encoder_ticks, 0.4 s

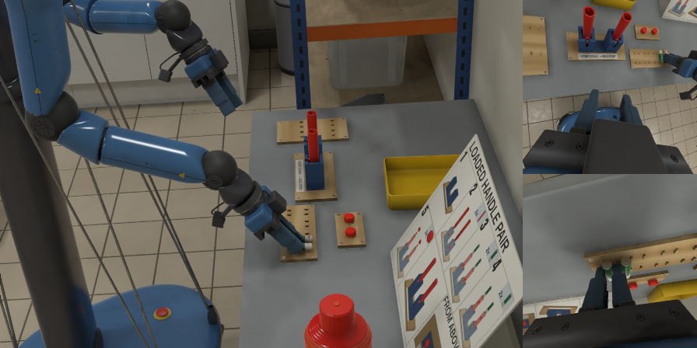R joints 6 -13 87 6 -38 -9, 466 -243 28, 60 0 -80, 1 100 0, 13. L joints -32 -29 127 0 -63 19, 339 56 179, 49 -31 -82, -27 -94 19, 36. Torso joints 785. Base. Camera 508 -1600 1075, -6 84 -54, 100 2 -8
2117,1904,3038,2112,1620,1947,13,1689,1719,3494,2051,1331,2262,36,785,0,0,2048

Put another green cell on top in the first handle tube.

2100,1916,3147,2113,1415,2111,0,1691,1719,3494,2053,1331,2260,36,785,0,0,2048
